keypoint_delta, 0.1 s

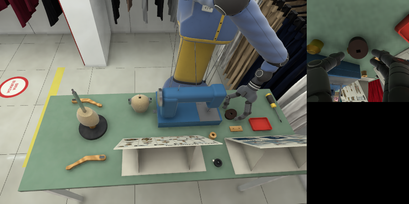R 492 868 541, -34 89 -31, 53 -9 -84, 75, tips 0 -50 176, 15 48 178, -15 48 178. Base. Camera 904, 2 82 57, 100 -3 0

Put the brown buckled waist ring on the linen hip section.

R501505500497500503502498495t500500500i500501500m500500500 B500500500
